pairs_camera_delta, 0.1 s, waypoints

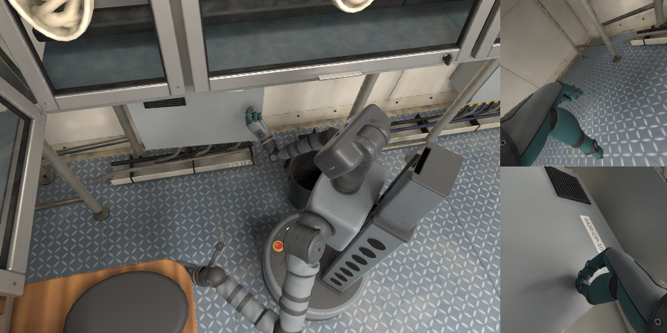R 6 -237 1495, -15 -85 51, -62 -32 -71, 0, tips 13 40 123, 22 46 122, 7 59 125, -10 43 56, -22 41 51. L -232 377 1202, -17 47 87, 94 34 1, 96, tips 15 12 123, 21 -106 124, 4 -106 125, -13 -107 122, -28 -104 102. Camera 1642, 3 -51 -86

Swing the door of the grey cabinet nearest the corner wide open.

R: position x=+4 y=+11 z=-13 rotation rx=+0.5 ry=+1.0 rz=+2.6 thumb thumb_x=+6 thumb_y=+34 thumb_z=-19 index index_x=-1 index_y=-3 index_z=-1 middle middle_x=-3 middle_y=-24 middle_z=-14 ring ring_x=+0 ring_y=+0 ring_z=+0 little little_x=+0 little_y=+0 little_z=+0 | L: position x=+0 y=+0 z=+0
